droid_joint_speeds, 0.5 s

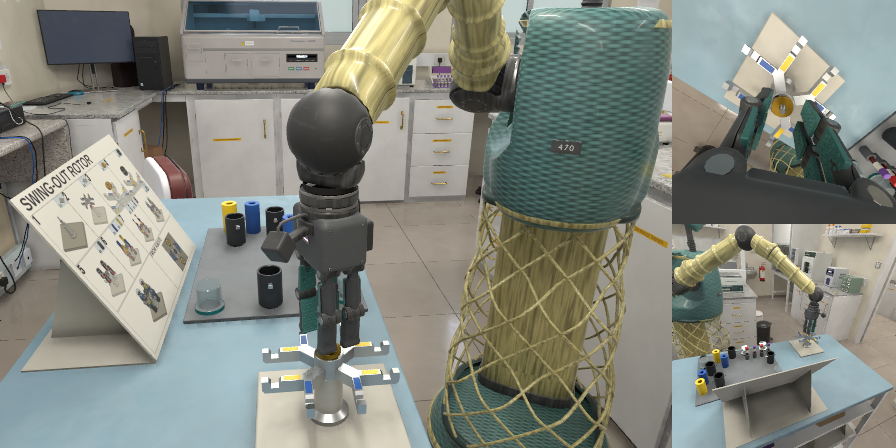R joints 125 -5 -7 70 10 -56 32, 929 -219 144, -1 -1 -100, -60 -80 1, 38. Torso joints 680. Camera 1387 5 475, -84 -40 -37, -43 90 1

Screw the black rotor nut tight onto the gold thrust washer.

[0.34, 0.09, -0.01, 0.59, -0.05, 0.25, -0.19, 0.54, 0.000]
